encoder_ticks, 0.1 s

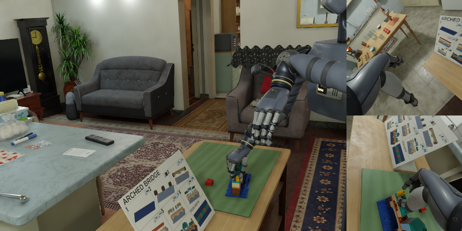R joints -14 34 -22 122 3 -56 32, 411 -205 106, 7 1 -100, 99 14 7, 14, tips 15 27 124, 15 67 125, 6 44 71, -10 40 63, -22 40 56. L joints 95 41 -81 118 61 -105 96, 532 162 445, 0 0 -100, -91 -42 0, 96, tips 15 12 123, 21 -106 124, 4 -106 125, -13 -107 122, -28 -104 102. Torso joints 779. Base. Camera 1082 935 792, -31 -90 -29, -94 35 -6
1886,2435,1798,3432,2086,1410,2412,14,15,27,124,15,67,125,6,44,71,-10,40,63,-22,40,56,3126,2515,1123,3395,2739,858,3135,96,15,12,123,21,-106,124,4,-106,125,-13,-107,122,-28,-104,102,779,0,0,2048

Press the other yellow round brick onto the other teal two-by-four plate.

1886,2435,1798,3432,2087,1411,2412,14,15,27,124,15,67,125,6,44,73,-10,40,65,-21,40,59,3126,2515,1123,3395,2739,858,3135,96,15,12,123,21,-106,124,4,-106,125,-13,-107,122,-28,-104,102,779,0,0,2048
